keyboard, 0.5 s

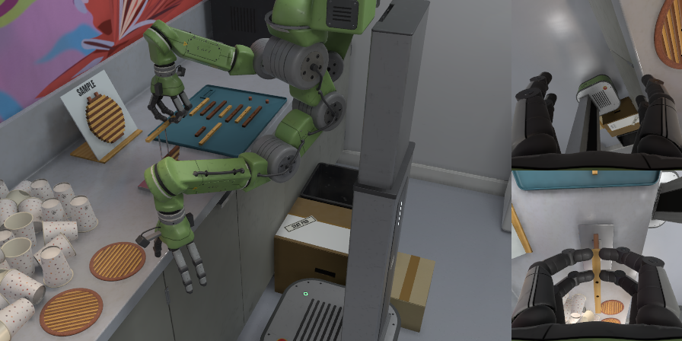R -270 764 1406, 0 100 0, 91 0 -41, 6, tips 18 -12 130, 18 11 130, -18 11 131, -18 -12 131. L -206 897 929, 0 100 0, -60 0 80, 126, tips 18 74 147, 18 -74 147, -18 -74 147, -18 74 147. Base. Camera 940, -2 56 83, 100 3 0

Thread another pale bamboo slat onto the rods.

R> f22 x6
